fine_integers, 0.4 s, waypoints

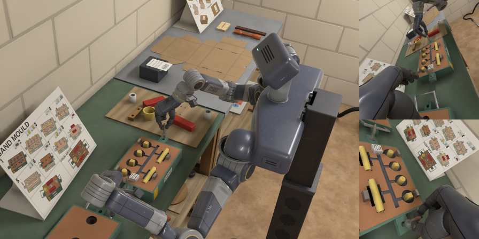R 455 -59 978, 0 0 -100, 78 63 0, 0, tips 15 35 124, 16 54 126, 6 44 63, -10 43 56, -22 41 51. L 391 423 1063, 6 -16 -98, -34 92 -17, 96, tips 15 12 123, 21 -106 124, 4 -106 125, -13 -107 122, -28 -104 102. Base. Camera -111 1221 2109, 29 -74 -61, -91 -41 7
45534,-5885,97819,13551,28335,-75,0,1490,3517,12405,1616,5429,12581,618,4449,6299,-1008,4329,5621,-2186,4148,5063,39066,42288,106292,-5464,30557,-2689,9600,1502,1200,12308,2110,-10568,12423,400,-10622,12529,-1254,-10690,12154,-2815,-10438,10221,0,0,0

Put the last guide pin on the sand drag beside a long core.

45718,-5879,97305,13544,28333,584,0,1715,4934,11916,1917,4006,12028,615,4451,6289,-1019,4351,5615,-2148,4150,5054,39060,42271,106300,-5465,30560,-2682,9600,1502,1200,12308,2110,-10567,12423,400,-10621,12530,-1254,-10690,12154,-2815,-10437,10222,-6,-1,1
